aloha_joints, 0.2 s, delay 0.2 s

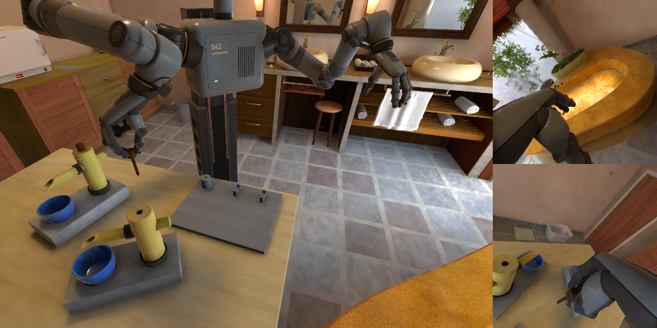R joints 88 109 -86 122 -104 106 -55, 392 -415 259, 0 0 -100, -15 -99 0, 10, tips 16 34 123, 25 59 124, 6 61 125, -14 43 56. L joints 11 54 11 132 52 -99 30, 500 342 288, 0 0 -100, -100 0 0, 96, tips 17 13 122, 29 -106 123, 6 -107 125, -18 -107 121. Torso joints 686. Base. Camera 930 -415 553, -70 41 -58, 50 87 1
[0.198, 0.946, 0.191, 2.307, 0.911, -1.720, 0.532, 1.00, 0.017, 0.013, 0.122, 0.029, -0.106, 0.123, 0.006, -0.107, 0.125, -0.018, -0.107, 0.121, 1.544, 1.907, -1.507, 2.128, -1.810, 1.845, -0.953, 0.11, 0.016, 0.034, 0.123, 0.025, 0.059, 0.124, 0.006, 0.061, 0.125, -0.014, 0.043, 0.056, 0.686, 0.000, 0.000, 0.000]

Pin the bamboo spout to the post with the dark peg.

[0.198, 0.946, 0.191, 2.307, 0.911, -1.721, 0.532, 1.00, 0.017, 0.013, 0.122, 0.029, -0.106, 0.123, 0.006, -0.107, 0.125, -0.018, -0.107, 0.121, 1.587, 1.744, -1.479, 1.860, -1.879, 1.758, -1.255, 0.00, 0.021, 0.067, 0.107, 0.024, 0.042, 0.117, 0.006, 0.044, 0.116, -0.013, 0.042, 0.057, 0.685, 0.000, 0.000, 0.000]
